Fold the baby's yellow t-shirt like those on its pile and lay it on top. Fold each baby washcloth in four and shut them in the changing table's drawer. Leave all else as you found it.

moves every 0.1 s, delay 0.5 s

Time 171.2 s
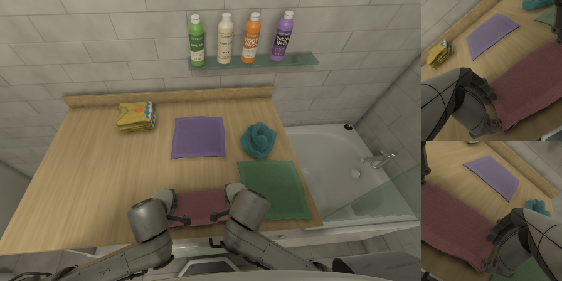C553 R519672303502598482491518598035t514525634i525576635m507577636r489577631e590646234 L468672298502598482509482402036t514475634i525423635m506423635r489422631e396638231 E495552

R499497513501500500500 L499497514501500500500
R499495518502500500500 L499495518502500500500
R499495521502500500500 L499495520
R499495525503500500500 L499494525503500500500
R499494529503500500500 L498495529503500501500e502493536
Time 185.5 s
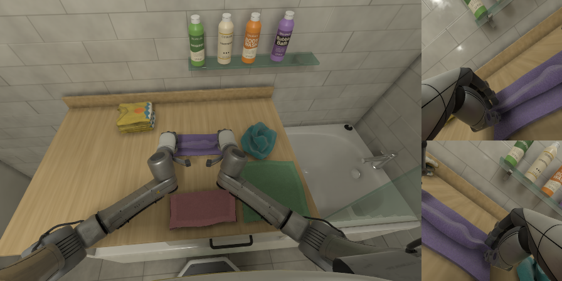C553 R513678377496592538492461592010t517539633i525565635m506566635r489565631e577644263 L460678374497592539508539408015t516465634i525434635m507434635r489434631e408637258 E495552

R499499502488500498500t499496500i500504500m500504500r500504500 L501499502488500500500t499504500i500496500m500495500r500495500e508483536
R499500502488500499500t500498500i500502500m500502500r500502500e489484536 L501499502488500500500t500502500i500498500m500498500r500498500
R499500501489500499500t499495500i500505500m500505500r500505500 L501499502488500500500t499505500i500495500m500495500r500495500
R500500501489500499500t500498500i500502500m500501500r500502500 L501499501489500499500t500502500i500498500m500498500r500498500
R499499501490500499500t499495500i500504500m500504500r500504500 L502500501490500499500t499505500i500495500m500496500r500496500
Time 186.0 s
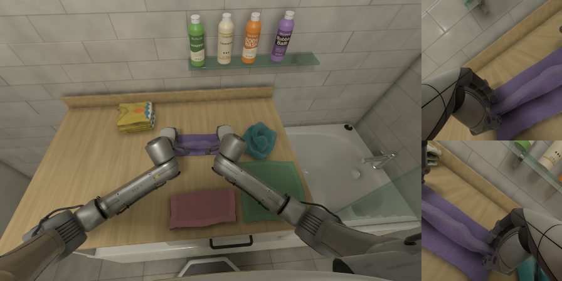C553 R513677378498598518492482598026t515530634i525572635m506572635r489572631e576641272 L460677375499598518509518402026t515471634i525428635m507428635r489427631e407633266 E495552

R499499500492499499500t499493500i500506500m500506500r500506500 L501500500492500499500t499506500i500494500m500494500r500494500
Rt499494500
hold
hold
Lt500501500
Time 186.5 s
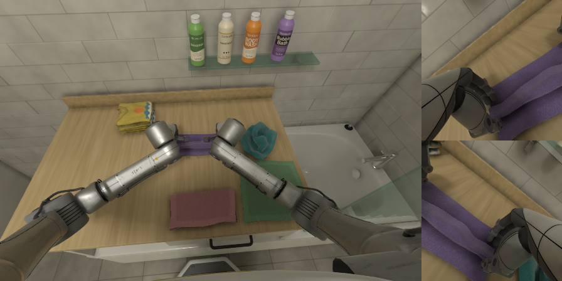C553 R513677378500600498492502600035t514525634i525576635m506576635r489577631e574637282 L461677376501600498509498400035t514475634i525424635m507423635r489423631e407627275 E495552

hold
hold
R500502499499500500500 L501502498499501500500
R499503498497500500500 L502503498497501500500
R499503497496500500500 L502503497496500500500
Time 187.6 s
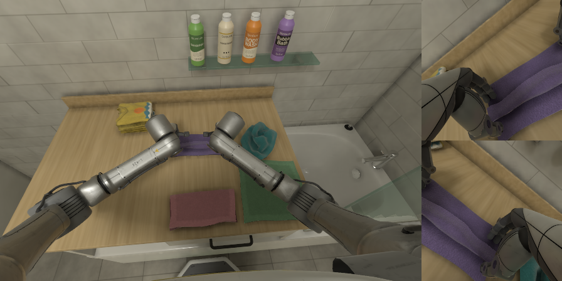C553 R512677378500599489492511599047t513519634i525582635m506582635r489583631e572635286 L461677375501599489509489401047t513481634i525418635m507417635r489417631e408625279 E495552

R501500485498499499500t500502500i500498500m500498500r500498500 L502499484498500500500t500499500i500502500m500501500r500501500
R501500483498500499500 L502500483498500500500t500496500i500502500r500504500
R501500483498500500500 L501501483497500500500t500499500m500501500r500501500
R501501483498500500500t500501500i500499500m500499500r500499500 L501501483t500497500i500502500m500501500r500503500
R502501483t500502500i500499500m500499500r500498500 L502500483t500499500m500502500r500501500
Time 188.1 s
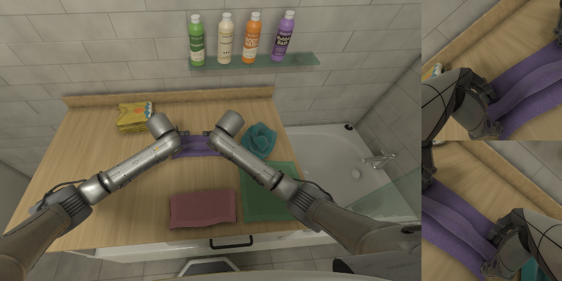C553 R512677374501599483492517598046t513520634i525582635m506582635r489583631e572635286 L462678372502598483509483402046t514480634i525418635m507418635r489418631e409625280 E495552

R502501482t500505500i500498500r500495500 L502501482499501500500t500497500i500502500m500501500r500503500
R502501482t500501500m500499500r500499500 L502501481t500499500i500501500m500501500r500501500e502497505
R502501482t500503500i500498500m500498500r500497500 L501501481m500501500r500499500
R502501483t500500499r500501500 L501502482i500501500r500499500
R502502483t500500499 L502502483m500502500
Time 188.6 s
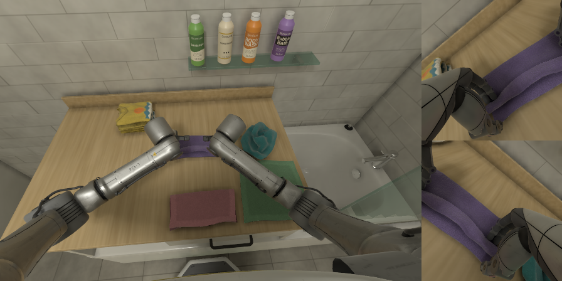C553 R513677367501598480492520598043t514521634i525580635m506580635r489581631e573637282 L462677364502598480509480402041t514478634i525421635m507420635r489421631e407627276 E495552

R502501485t500499500i500499500m500499500r500501500 L502501485t500499500i500501500r500501500
R502501487t500500501r500499500 L501501487t500496500i500502500m500501500r500504500
R501500489r500499500 L500501489t500499500i500501500m500501500r500501500
R501499492t500501500e498495513 L500499492
R501497494501500500500 L500496493501500500500r500499500
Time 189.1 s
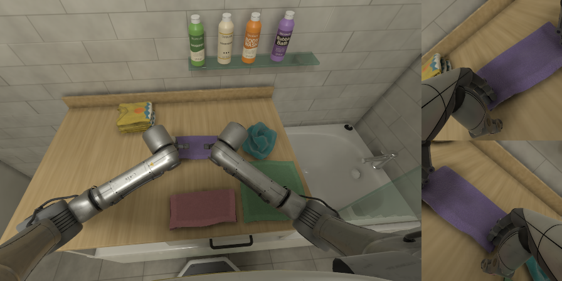C553 R514677359501598480492520598037t514525634i525577635m506578635r489578631e575640276 L463677356502598479509479403038t514476634i525422635m507421635r489421631e404628271 E495552

R502492495 L500492495502500500500
R501489494502500500500 L500489495502500501500
R501486495 L500486496502500501500
R501487497501499500500 L500487496
R501491499 L500492498
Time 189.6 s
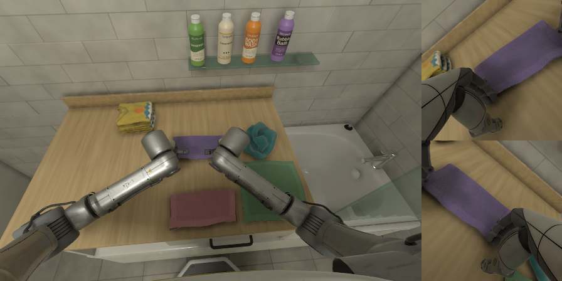C553 R515677354501598480492520598036t514525634i525577635m506577635r489577631e577641272 L463677351502598479508479403035t514475634i525424635m507423635r489423631e403630268 E495552

hold
L501500499
R500501498
hold
hold
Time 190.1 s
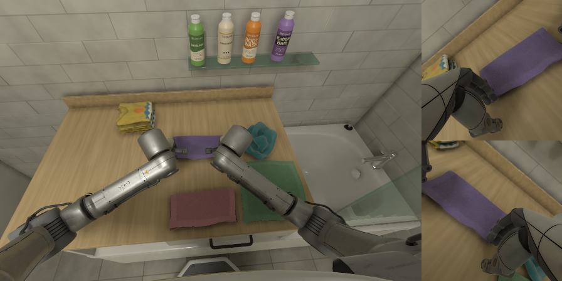C553 R515671353501598482491518598036t514525634i525577635m506577635r489577631e579641272 L463671350502598483509483402035t514475634i525424635m507423635r489423631e401630267 E495552

hold
R499501498 L501501497
hold
R500500498
hold
hold
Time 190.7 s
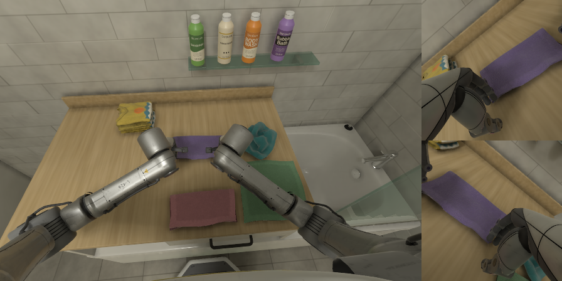C553 R515670352501598482491518598036t514525634i525577635m506577635r489577631e579641272 L463670350502598482509482402035t514475634i525424635m507423635r489423631e401629267 E495552

B497498500
B486491500
B472482499
R503499495501500500500 B462475499
B454473499
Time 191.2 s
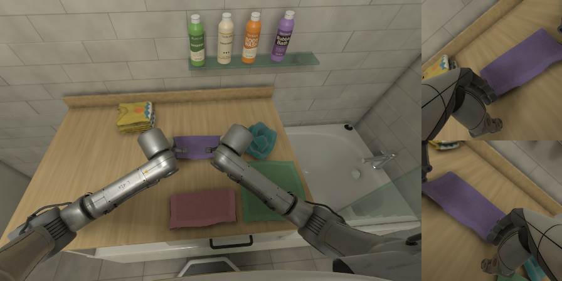C553 R515670352501598482491518598036t514525634i525577635m506577635r489577631e578641272 L463670349502598482509482402035t514475634i525424635m507423635r489423631e401630267 E495552

B451478494
L499507507 B465485495
hold
hold
hold
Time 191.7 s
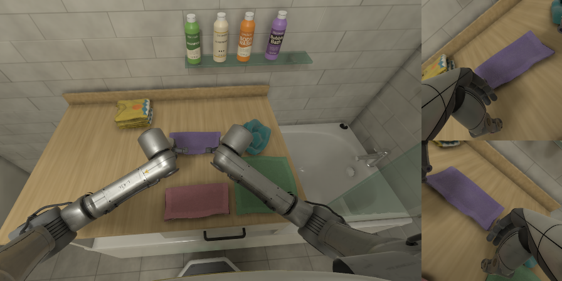C553 R515670355501599483491517598036t514525634i525577635m506577635r489577631e577642279 L463670352502599483509483402035t514475634i525424635m507423635r489423631e400631274 E495552

hold
hold
hold
hold
hold
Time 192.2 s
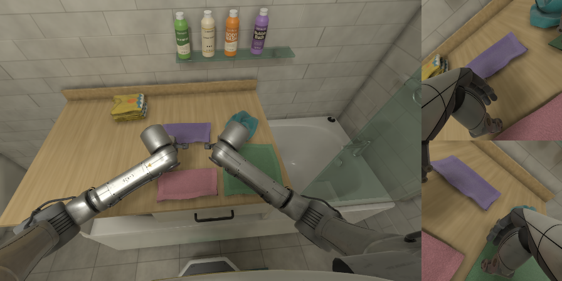C552 R514672361501598482491518598036t514525634i525577635m506577635r489577631e576641284 L462672358502598482509482402035t514475634i525424635m507423635r489423631e402630278 E495552

hold
hold
R502500499 L502500499
R511498502501501500500 L511498503501502500500
R522496507502502500500 L521496508503504500500
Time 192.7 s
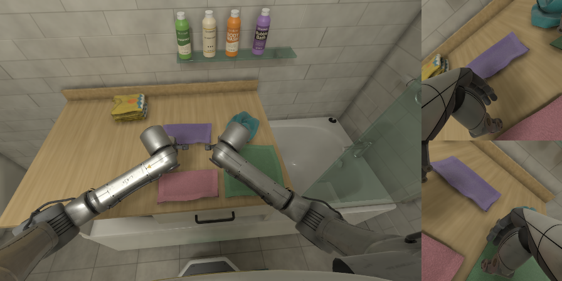C552 R514671361501599483491517598036t514525634i525577635m506577635r489577631e576641284 L462671358502598483509483402035t514475634i525424635m507423635r489423631e401630278 E495552

R530496512503503500500 L529496513504505500500
R533498514504503500500 L533497515504506499500
R535498514504504500500 L536497516504507499500
R538498513504504499500 L538498515504507499500
R540498512505504499500 L540499513505507499500e525495520
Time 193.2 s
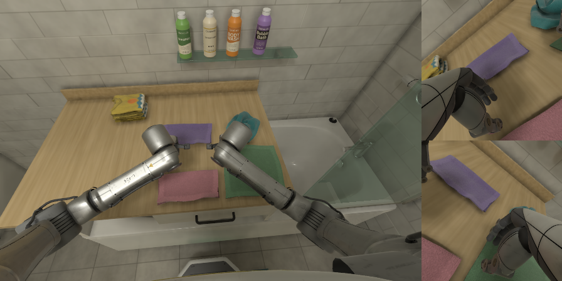C552 R517671362501599483492517598036t514525634i525577635m506577635r489577631e578641283 L465671359501599483507483402035t514475634i525424635m507423635r489423631e403630279 E495552

R541500511505504500500 L542500512505507499500e525494519
R542502511504504500500 L542501511504508500500
R542504510504504500500e523493495 L542503510504508500500
R540506509503505500500e521493494 L541506509504508499500
R538508508503505500500e518494494 L540509508504508499500
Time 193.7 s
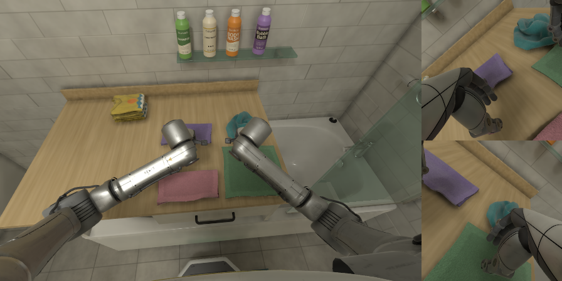C552 R535670369501599489498511599036t514525634i525577635m506577635r489577631e586639281 L482670367501599489496489401035t514475634i525424635m507423635r489423631e414630287 E495552

R536510508503504500500 L537510507503507499500
R533512506503503500500 L534511506503507499500
R530511506503503499500 L530511506503506499500
R525510504502503499500 L526510505502505500500
R515506502 L515507502
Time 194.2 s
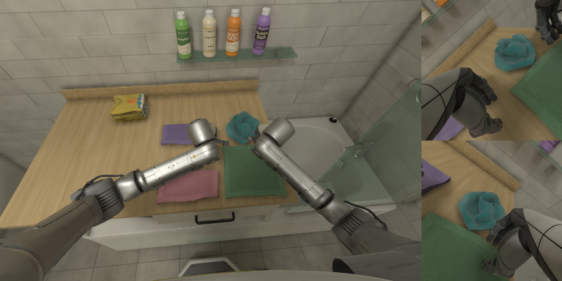C552 R555671375500600496506504600036t514525634i525577635m506577635r489577631e598637277 L503671373500600496482496402035t514475634i525424635m507423635r489423631e427628294 E495552

R505502500501501500500 L505503500501501499500
hold
hold
hold
hold
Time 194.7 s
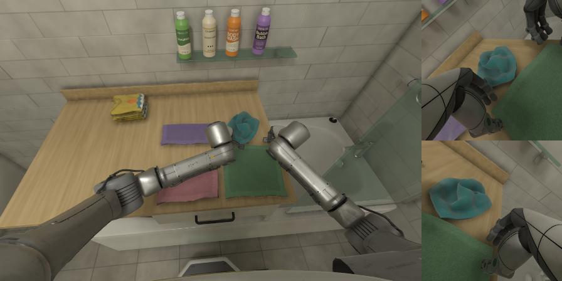C552 R571676378500600499511501599036t514525634i525577635m506577635r489577631e604636273 L519676377499600499472499404035t514475634i525424635m507423635r489423631e440626298 E495552

R499501500 L499500500
hold
R498500500
hold
hold
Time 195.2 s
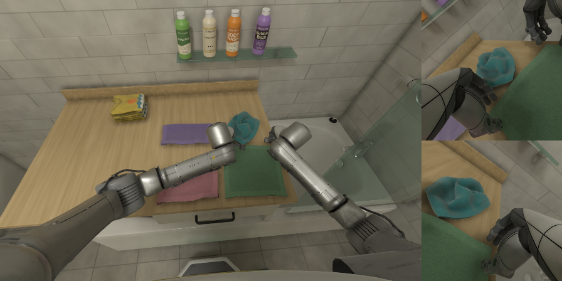C552 R571677379500600500512500599036t514525634i525577635m506577635r489577631e604636272 L520677377500600500471500404035t514475634i525424635m507423635r489423631e442626298 E495552

hold
R500503498 L499504498
R500507497 L500508498
R500510497 L500510498
R500511497 L500510498
R500511497 L500511499
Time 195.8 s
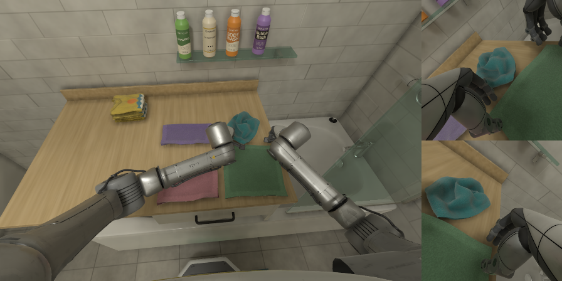C552 R571677379500600500512500599036t514525634i525577635m506577635r489577631e604636273 L520677377500600500471500404035t514475634i525424635m507423635r489423631e441626298 E495552

R499509497 L500510499
R499506497
Li500499500
hold
hold
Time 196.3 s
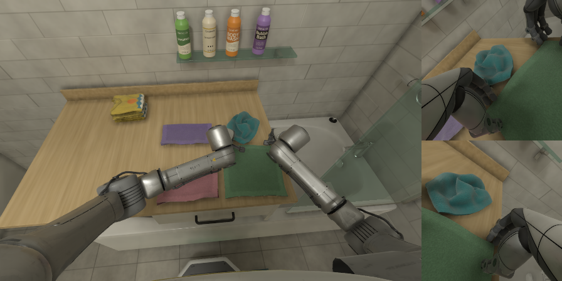C552 R571681378500600500512500599036t514525634i525577635m506577635r489577631e603636271 L520681377500600500471500404035t514475634i525424635m507423635r489423631e442627297 E495552

Rr500497500 L499502498t500499500i500501500r500503500
R499502498t500505499i500497499m500498499r500494500 L499502497t500493499i500503500m500501500r500506500
R499501497t501511498i500494499m500497499r500495500 L499502497t501488498i499506499m500503500
R499501496t501514497i500492498m500496499 L498502497t501486497i499508498m500504499r500504500
R499501497t500511498r500499500 L498502497t501489497i499507498m500505499r500503500
R499501497t500507498i499495499m500497500r500498500 L498502497t500492498i500505499m500504499r500503500
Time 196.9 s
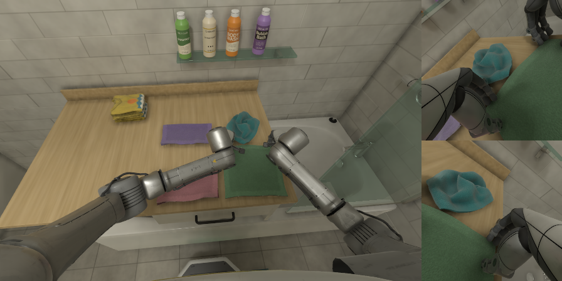C552 R572682378500600500512500599035t514525634i525577635m506577635r489577631e603637271 L520682377500600500471500404035t514475634i525424635m507424635r489423631e443627297 E495552

Rt499504499m500497500r500497500 L498501497t499496499
R499501497t499503499i500497500 L498501497t499497500i500503500m500502500r500502500e497497504
R499501497t499503500i500497500m500498500r500498500 L498501497t499497500i500503500m500502500r500502500
R499500497t499503500m500498500r500498500 L498501497t499497500i500503500m500503500r500502500
R499500497t499503500i500497500m500498500r500498500 L499501497t499497499i500504499m500503500r500503500
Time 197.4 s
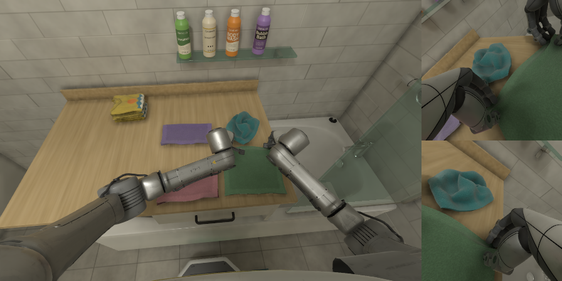C552 R571682377500600500512500599016t517538632i525569633m506573634r489571631e603637270 L520682376500600500471500404014t517460631i524432634m507428634r489430631e442628296 E495552

R499501497t499503499i500497500m500497500r500497500 L499501497t499497499m500503500r500503500
R499501497t499503499r500497500 L499501497t499497499i500504499m500503500r500503500
R499501497t499503499i500497499m500498500r500497500 L498501497t499498500
R499500497t499503499m500498500 L498501497t499498500
R499500497t499503499i500497499 L499501497t499497499i499503500m500501500r500501500
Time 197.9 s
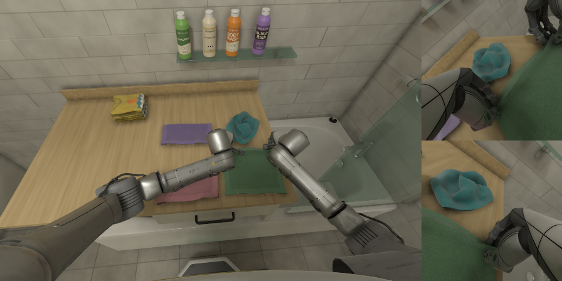C552 R571682376500600500512500599008t518543631i524565633m506569634r489568631e603637269 L519682375500600500471500404006t518456631i524435634m507432634r489433631e441628296 E495552

Rt499503499r500499500 Lt499497499i499504500m500502500r500502500
Rt499503500m500499500 Lt499497499
R499501499t499503500i499497500r500499500 L499501499t499496499i500505499m500502500
Rt499504499m500498500 Lt500495499m500502500r500501500
Rt499504499i499496499r500498500 Lt500495499r500501500
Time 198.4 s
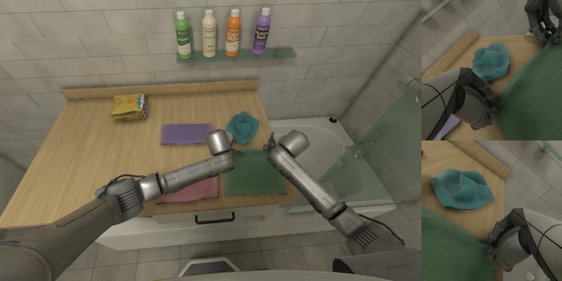C552 R571682375500600500512500599004t518544631i524563633m506566634r489564631e603637268 L519682374500600500471500404002t518454631i525437634m507435634r489437631e441628296 E495552

Rt500505499i500495499m500497500 Lt500494498i499505498m500502499r500502500
Rt500505499r500498500 Lt500494498i499506498m500503499
Rt500506498 Lt500494498
Rt500507498i499494498m500497499r500498500 Lt500494498r500501500
R499500499t500507498 L499500499t500494498
R499496498502500500500t500507498 L499496498502500500500t500494498
R500490497504500500500t500507497m500497499r500499500 L499490496504500501500t500494498
R500485494505499500500t500507497i499493498 L499485494506499501500t500494498
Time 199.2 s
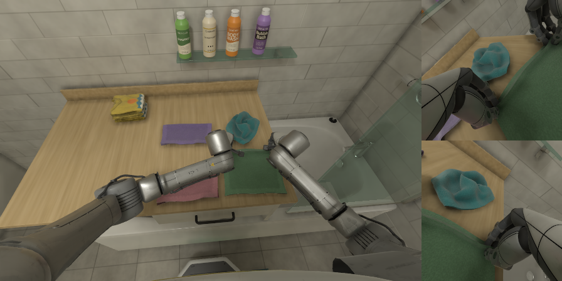C552 R571682375500600500512500599002t518545632i525562635m506563634r489561631e603638268 L519682374500600500471500404000t518454632i525438635m507438634r489441631e440628296 E495552

R499482491506499500500t500507497 L500483491506499500500t500494498
R499483488507499500500t500507498 L499483488506499500500t500494498
R499483485507499500500t500507498e509499483 L499483484507499500500t500494498i499507498
R499484481508499501500t500508498e510499478 L499484480508499501500t500494498
R499485477508499501500t500508497r500499500 L500486476508499501500t500494498
R500487472508499500500t500508497m500497499 L500488473508499500500t500493498r500501500
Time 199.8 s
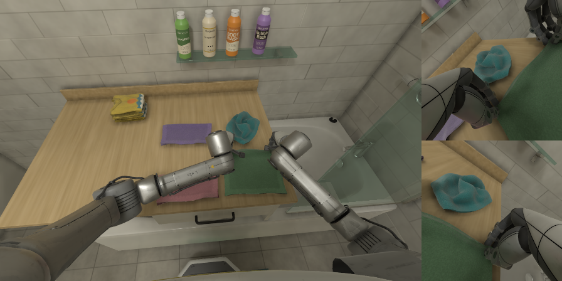C552 R571679374500600504511496599000t518545632i524562635m507562634r489559631e604638265 L519679373500600505472505404000t518454632i525438635m507438634r489441631e439629294 E495552

R499489469508499500500t500508497 L499490469508499500500t500493498e491509486
R498494468509499501500t500508497 L498494467508499501500t500493498m500502500
R498499467509499501500t500508497 L499498466509499501500t500493498m500503500
R499503467509499500500t500508497i499492497 L499503467509499501500t500493497i499508497
R500506468509499500500t500508497 L499507468508499501500t500493497r500501500
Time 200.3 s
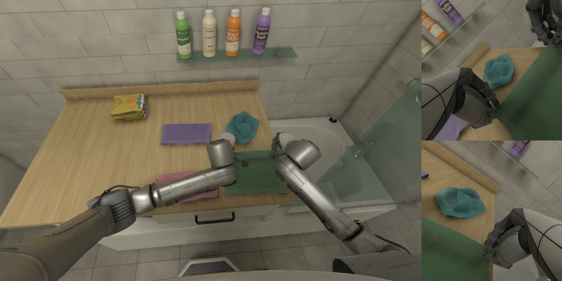C552 R571670366499598517510483598000t518546632i524562635m507562634r489558631e608638254 L519670365499598518473517405000t518454632i525438635m507438634r489441631e435633289 E495552

R499511471508499501500t500508497 L499510471508499501500t500492497e495508482
R499514475508499501500t500508497 L499513475508499500500t500492498m499503499
R499516479508499500500t500508497 L499516479507499500500t500492498
R499518483507499500500t500508497 L500517482507500500500t500492497
R499518486507499500500t500507497 L500518486507500500500t500492497i498509498m500504499r500501500
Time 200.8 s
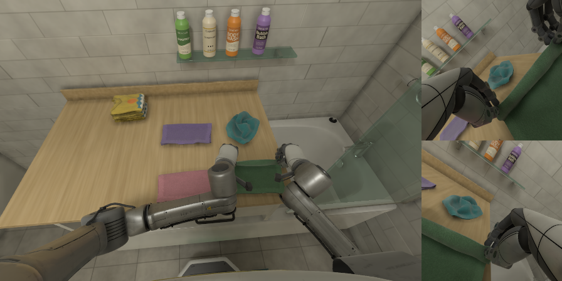C552 R571666351498595532508468594000t518546632i524562635m507562634r489558631e607639232 L519667350498595533475531408000t518454632i525438635m507439635r489442631e432639279 E495552

R500517490507499501500t500507497 L499518490506499500500t500492497
R499516494506500501500t500507497 L499517494505499500500t500492497
R499515496505500500500t500508497 L500514496505499500500t501490496i499509497m500504498r500501500
R499510497t500508498 L499509498t501490496
Rt500508498 L499504498501500500500t501490496r500501500
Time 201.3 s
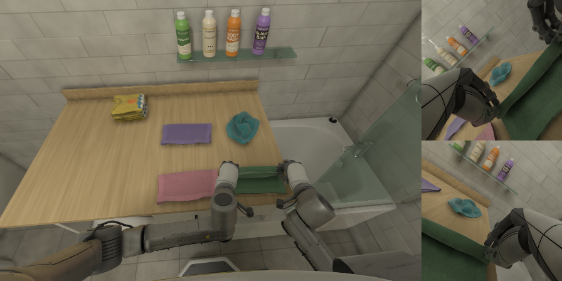C552 R571673340496589545507456589000t518546632i525562635m507562635r489558631e597640212 L519673339496589545476543413000t518453633i525438635m506439635r489443631e430644270 E495552

Rt500507498 Lt501490496
Rt500507497 Lt501490497
Rt500507497i499492498r500499500e510498502 L499501500t501490497
R499500501497500500500t500504498i499494498m500498499r500501500 L498500501496500500500t500494498i499506498m500501499r500498500e498498505
R498500502493500500500t499497501i500499500m500501500r500505500 L497499502493500500500t499501500i499503499m500499500r500495500
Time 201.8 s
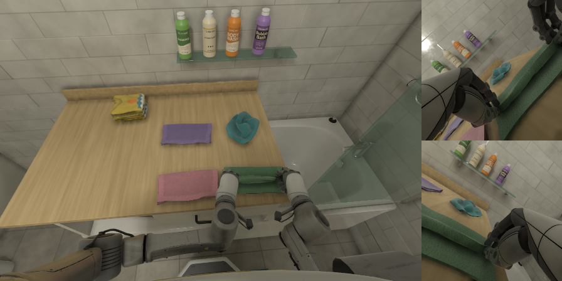C552 R571679338495585553506448585000t518546632i525562635m507562634r489558631e583642205 L519679336496585553477551417000t518455633i525439636m506441635r489444631e431645266 E495552

R498499503490500499500t498490502i500504500m500505501r500509500 L497498502490500499500t498509501i499497500m500495500r500492500
R498499503489500499500t498491502i500503500m500503501r500506500 L497498502489500499500t499506501i499500499m500498500r500495500
R498499502489500499500t498489501i500506500m500505500r500506500 L497498502489500499500t499509501i500495500m500496501r500494500
R498498502488500499500t499494501i500503500m500501500r500502500 L497498503489500499500t500503500i500498500m500499500r500497500
R498498502488499499500t499493500i500506500m500504500r500504500 L498498503489500499500t499505500i500495500m500495500r500495500
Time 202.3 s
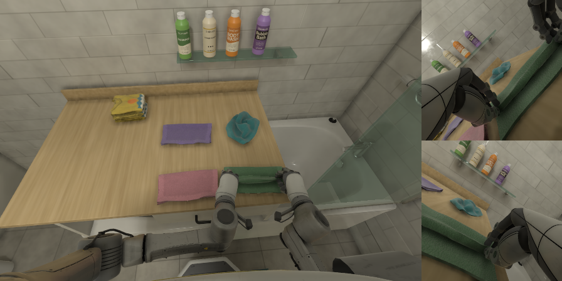C552 R571679338495586552506449586000t518545632i525562635m507562635r489557631e586641206 L519680336495586551477549416000t518454633i525439636m506440635r489445631e430645267 E495552

R498498502488499499500t500499500m500502500r500502500 L499498503488500499500t500501500i500499500m500498500r500498500e502496510
R498499502488500499500t500497499i500507500m500505500r500505500 L498499503488500499500t499503500i500496500m500496500r500496500
R498499503487500498500t500500499i500503501m500502500r500503500 L498499502488500499500t500501500i500498500m500498500r500498500
R497499503488500498500t499496500i500503500m500505500r500505500 L498499502488500499500t499505500i500495500m500495500r500495500
R497499502488500499500t500498500i501500500m500503500r500503500 L498499502488500499500t500501500i500499500m500499500r500499500
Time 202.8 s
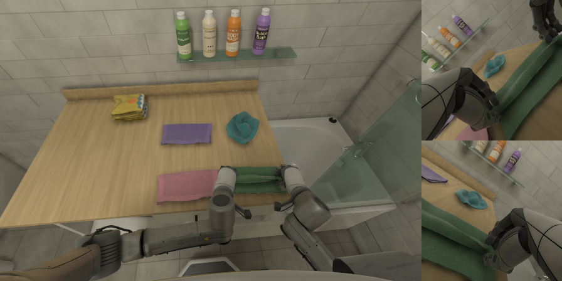C552 R570679339497594535506465594018t516533634i525567635m507567635r489567631e603638216 L517679337497594534477533408012t516464634i525436635m506436635r489435631e430644268 E495552

R498499502488500499500t499495500i500503500m500506500r500505500 L498499503489500499500t499504500i500496500m500496500r500496500
R499499502489500499500t500498500i500501500m500502500r500502500 L498500502490500499500t500501500i500499500m500499500r500499500
R499499503490500499500t499495500i500504500m500504500r500504500 L499501502490500499500t499505500i500495500m500495500r500495500e503495512
R498500502491500499500t499493500i500506500m500506500r500507500 L499500502491500499500t499507500i500493500m500493500r500493500
R498500501494500499500i500507500m500506500 Lt498510500i500490500m500490500r500490500
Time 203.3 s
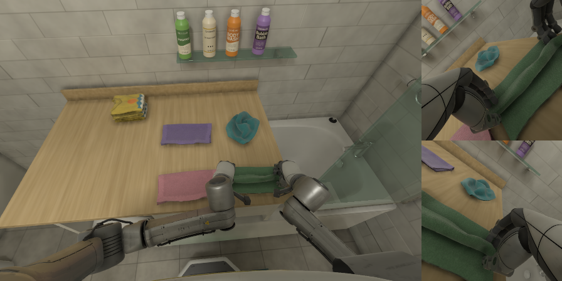C552 R570679339499599514505486599027t515530634i525574636m507572635r489572631e612636230 L517679338499599514478513403020t516467634i525431635m506431635r489431631e431643272 E495552

Ri500504500 L499500500498500500500t499508500i500492500m500492500
Lr500496500
hold
hold
R499502499499500500500 L500502499498500500500
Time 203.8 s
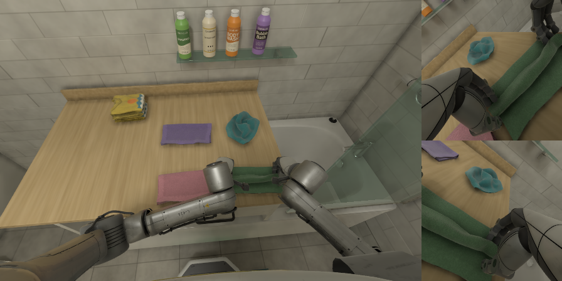C552 R569678340500600495505505600039t514523634i525578635m507579635r489579631e614635242 L517678339500600495478495403032t515473634i525425635m506425635r489424631e432641276 E495552

R498502499497500500500 L500503499497500499500
R498502498496500500500 L500503498496500499500
R499502497496500499500 L500502497496500499500
R499502496496500499500 L500501496496499500500
R499501495496500499500 L500501495496499500500i500501500m500501500
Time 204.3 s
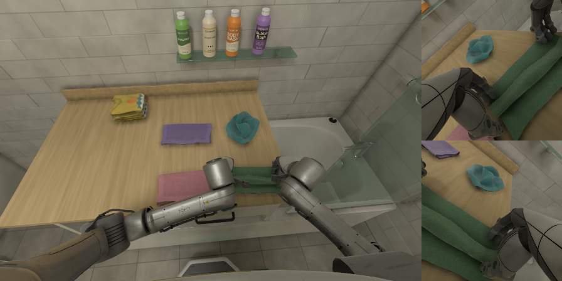C552 R569678340501600493505507600047t513519634i525582635m507582635r489583631e614635244 L517678339500600493478494403047t513481634i525417635m506417635r489417631e433641277 E495552

R499501493496500500500 L501501493497500500500
R499500491t500501500r500499500 L501501491498500500500t500499500r500501500
R500500488498500500500i500499500m500499500 L500501488498500500500i500501500m500501500
R501499485498500500500t500502500i500498500m500498500r500498500 L500500485498500499500t500498500i500501500m500501500r500502500
R501500483498500499500t500504500m500499500r500496500 L501500483498500499500t500496499i500502500r500504500
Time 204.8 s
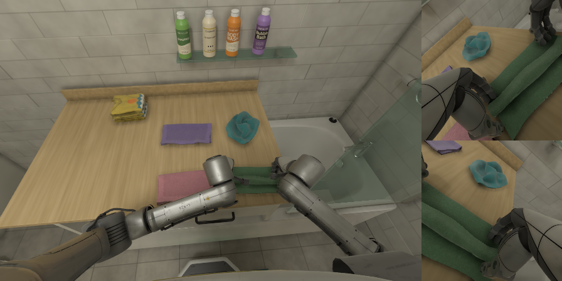C552 R569679339501599487505513599047t513519634i525582635m507582635r489583631e614635246 L517679337501599486478487403047t513481634i525417635m506417635r489417631e434640277 E495552

R501500483498500499500t500501500m500499500r500499500 L501500483498500500500t501492499i500504500m500502500r500505500
R501500484t500502500i500498500m500499500r500497500e507495493 L501500484t500499500i501500500m501500500r500501500
R501501484499500500500t500506499i499496499m500497499r500495500 L501500484499500500500t500497500i500502500m500502500r500502500
R501501483499500500500t499500500i500499500m499500500r500499500 L501501483499500500500t500503500i500500501r500498500e499501496
R501500483t500504500i500498500m500499500r500497500 L501501483t500501500i500501500r500499500
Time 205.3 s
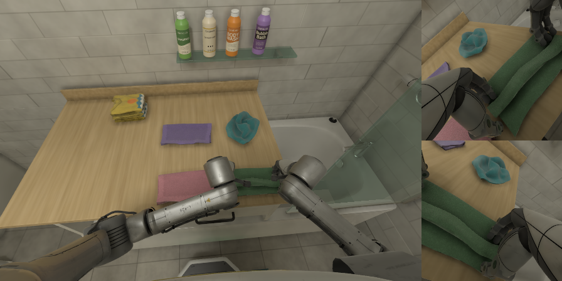C552 R569679334501598482505518598045t514520634i525582635m507581635r489582631e615634244 L518679333502598482478483404045t514480634i525419635m506418635r489418631e434641275 E495552

R501501483t500498501i500500501r500502500 L500501483m500501500r500499500
R501501483t500502500i500499500r500499500 L500501482t500499500i500501499m500501500r500501500
R502501484t500498500m500498500r500502500 L500501483t500498500i500503500r500504500
R502501485t500499500i500499500m500499500r500501500 L500501486t500493499i499505499m500501499r500506500
R501501487t500502500i500498500m499500500r500498500 L500501488t500501500i500499500m501500500r500501500
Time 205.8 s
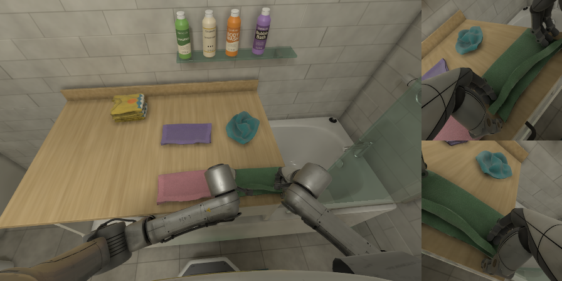C552 R570679326502598480505520598037t514525633i525578635m507579635r489576631e617633238 L519679324502598480478481404038t514475634i525421636m506420635r489422631e434643271 E495552

R500500490t500507499i500496499m500499500r500495500 L500501490t500496500i500501500m500502500r500502500
R500498493t500501500i500499500m500500501r500499500 L499499492t500502501i500498501m500500501r500497500
R500496495501500500500t500498500i500501500m500499500r500502500 L498496494501500500500t500499500i500501500r500500499
R501492495502500500500 L498492495502500500500t500502500i500499500m500501500r500498500
R501489495502500500500 L499489496502500500500t500502500m500501500
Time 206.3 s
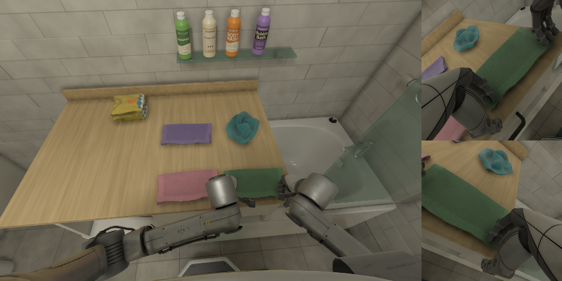C552 R571679318502598480505520598037t514524634i525577635m507578635r489578631e619631231 L519679317502598480478481404035t515474634i525424635m506422635r489425631e434645267 E495552

R500487496502500500500 L499486497502500500500
R500487498 L499486498r500499500
R500491499 L499492498
L499498499
hold
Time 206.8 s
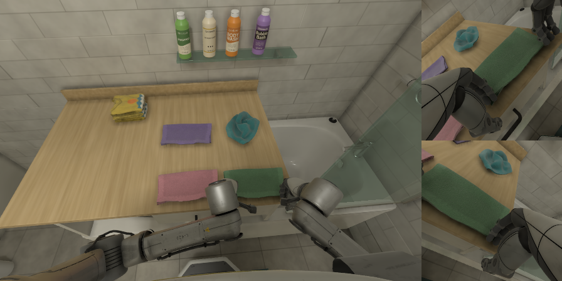C552 R572677315502598481505519598035t515526634i525576635m506577635r489577631e620630227 L519677313502598481478482404034t515474634i525424635m507423635r489424631e433646264 E495552

hold
B502503500
B509513500
B518527500
B526539500
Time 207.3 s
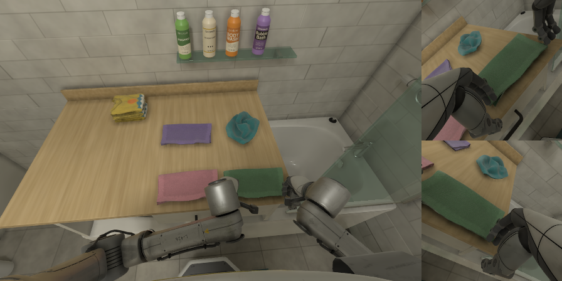C552 R572672314502598482505517598035t514525634i525576635m506577635r489577631e621629226 L519672313502598483478483404036t514475634i525423635m506423635r489423631e434646265 E495552

B530545500
B530545500
B526539500
B518528501
R505499493501500501500 B507513500
